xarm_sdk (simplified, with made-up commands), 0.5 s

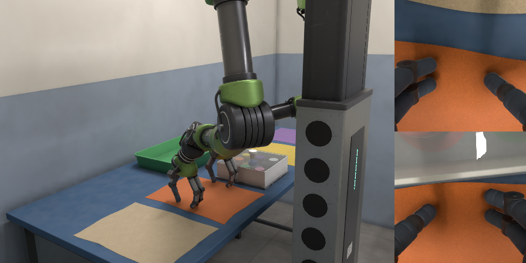R 302 -101 21, -1 0 -100, -100 0 1, 50, tips 0 -34 146, 12 33 147, -12 33 147. L 309 100 21, -1 0 -100, 100 0 -1, 49, tips 0 34 145, 12 -33 147, -12 -32 146. Base. Camera -414 993 555, 58 -77 -26, -81 -59 -3
right.set_servo_cartesian([302.3, -101.2, 20.9, 179.4, -0.1, -90.1])
right.set_gripper_position(336)
right.move_thumb(0.0, -34.0, 145.5)
right.move_index(11.5, 33.0, 146.9)
right.move_middle(-11.5, 33.0, 146.9)
left.set_servo_cartesian([308.8, 99.5, 21.0, -179.1, 0.1, 89.9])
left.set_gripper_position(332)
left.move_thumb(0.0, 33.8, 145.3)
left.move_index(11.5, -32.6, 146.8)
left.move_middle(-11.5, -32.5, 146.4)
base.move(0.0, 0.0, 0.0)

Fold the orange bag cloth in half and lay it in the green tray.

right.set_servo_cartesian([302.4, -101.3, 15.1, 179.4, -0.1, -90.1])
right.set_gripper_position(340)
right.move_thumb(0.0, -34.3, 145.6)
right.move_index(11.5, 33.3, 147.0)
right.move_middle(-11.5, 33.3, 147.0)
left.set_servo_cartesian([309.1, 99.5, 15.0, -179.1, 0.1, 89.9])
left.set_gripper_position(335)
left.move_thumb(0.0, 34.6, 145.3)
left.move_index(11.5, -32.9, 146.8)
left.move_middle(-11.5, -32.7, 146.4)
base.move(0.0, -0.1, 0.0)
